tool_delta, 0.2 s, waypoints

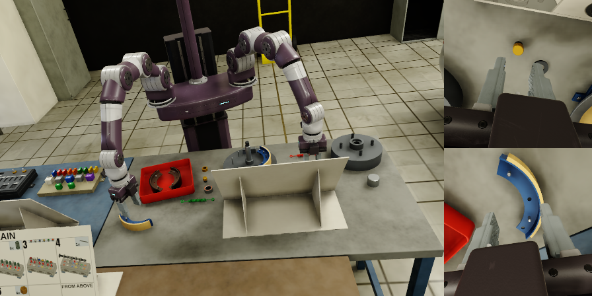R -457 830 939, 0 100 1, -43 1 -90, 54. L 225 824 1061, 0 100 1, -100 0 6, 32. Base. Camera 1773, -8 55 83, 99 15 0

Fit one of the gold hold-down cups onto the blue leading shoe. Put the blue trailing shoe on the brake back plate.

R499523500499500489500 L499501500500500500500 B500500500
